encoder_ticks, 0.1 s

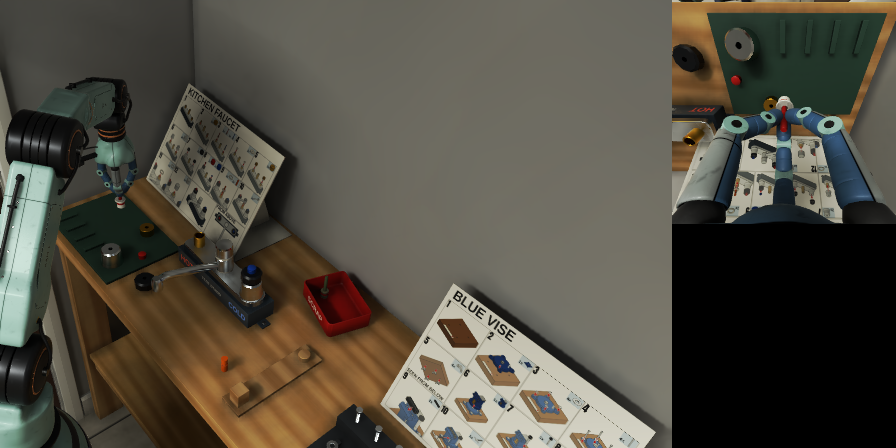R joints -44 26 79 -7 69 -12, 396 376 149, 0 -1 -100, 52 85 0, 3, tips 0 -10 146, 9 5 146, -8 4 147. Torso joints 254. Base. Camera -189 -810 1125, 59 50 -63, 71 -70 11
1546,2345,2946,1969,2832,1910,3,0,-10,146,9,5,146,-8,4,147,254,0,0,2048

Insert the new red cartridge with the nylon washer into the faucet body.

1596,2308,2953,1976,2856,1855,0,0,-3,144,1,0,142,1,-1,142,254,0,0,2048
